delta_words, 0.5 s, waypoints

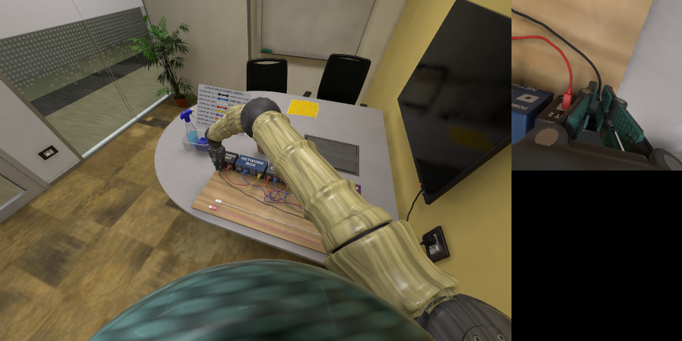R -212 827 759, 0 100 -1, -94 0 34, 11. Camera 891, 0 75 66, 100 0 0

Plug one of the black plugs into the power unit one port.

R right 3 away 8 tipaway 1 close 11
